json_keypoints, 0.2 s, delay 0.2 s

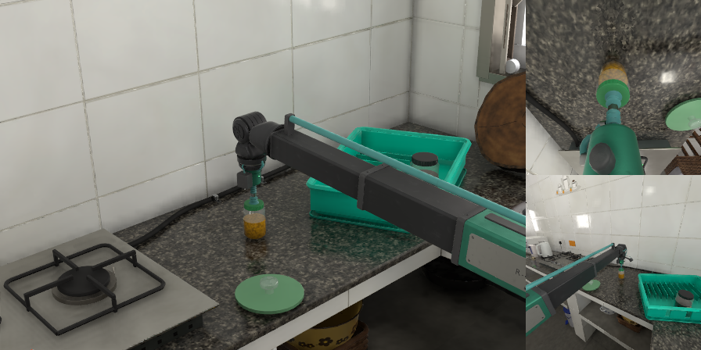R 725 -656 983, 0 0 -100, -83 56 0, 0. Camera 550 1022 1793, 8 -91 -40, -100 -7 -3
{"arm": {"points": [725.9, -656.3, 1103.3, 733.7, -661.8, 983.2, 717.1, -650.6, 983.3]}}

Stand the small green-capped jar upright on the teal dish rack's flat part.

{"arm": {"points": [725.4, -655.8, 1153.5, 733.3, -661.5, 1033.5, 716.7, -650.3, 1033.6]}}
